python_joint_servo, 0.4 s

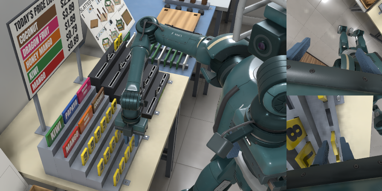R joints 89 52 -113 119 -102 70 9, 372 -207 59, -1 0 -100, -86 51 1, 28. L joints 13 143 21 96 -30 110 -158, 269 318 543, 0 0 -100, 0 -100 0, 110. Torso joints 427. Base. Camera 516 598 1025, -17 -73 -67, -98 21 1
right.servo_j([1.561, 0.911, -1.964, 2.079, -1.773, 1.227, 0.163])
right.gripper.move(0.028)
left.servo_j([0.235, 2.487, 0.373, 1.674, -0.521, 1.929, -2.758])
left.gripper.move(0.110)
torso.move(0.427)
base.move(0.000, 0.000, 0.000)

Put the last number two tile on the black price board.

right.servo_j([1.561, 0.910, -1.963, 2.078, -1.772, 1.227, 0.163])
right.gripper.move(0.000)
